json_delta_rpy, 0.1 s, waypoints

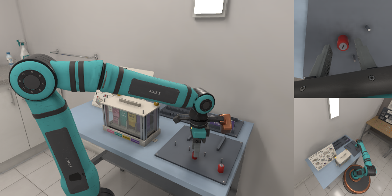R 307 -333 867, 0 0 -100, 95 32 0, 42. Base. Camera -402 -427 1377, 85 37 -37, 40 -92 -1

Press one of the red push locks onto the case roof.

{"arm": {"position": {"x": -0.5, "y": 0.0, "z": -22.1}, "rotation": {"roll": -0.1, "pitch": 0.0, "yaw": 0.0}}, "base": {"forward": 0.6, "left": 0.9, "turn_left": 0.0}}
